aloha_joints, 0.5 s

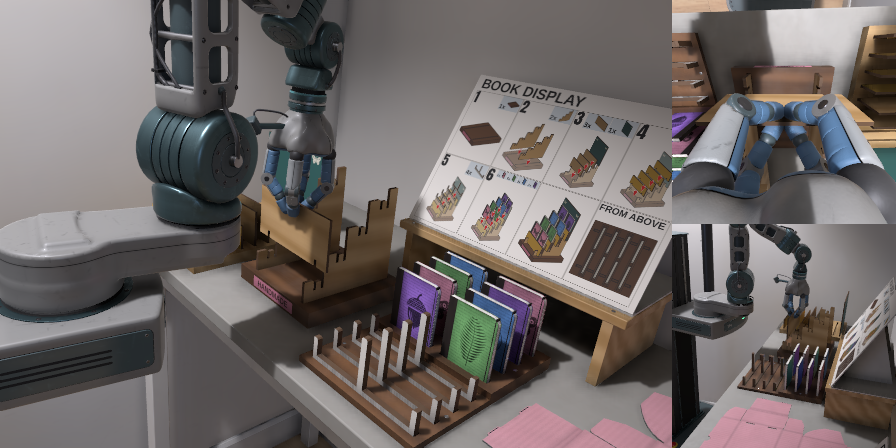R joints 2 -29 -9 135 -2 58 -24, 427 107 169, -7 -1 -100, 60 80 -5, 6, tips 0 -12 156, 12 0 156, 0 12 156, -12 0 156. Torso joints 592. Base. Camera 2 -690 492, 50 79 -36, 86 -51 8
[0.038, -0.509, -0.160, 2.358, -0.044, 1.005, -0.417, 0.03, 0.000, -0.012, 0.156, 0.012, 0.000, 0.156, 0.000, 0.012, 0.156, -0.012, 0.000, 0.156, 0.592, 0.000, 0.000, 0.000]

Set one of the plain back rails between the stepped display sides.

[0.042, -0.512, -0.130, 2.383, -0.028, 0.937, -0.436, 0.00, 0.000, 0.010, 0.141, -0.021, 0.000, 0.131, 0.000, -0.021, 0.131, 0.022, 0.000, 0.131, 0.592, 0.000, 0.000, 0.000]
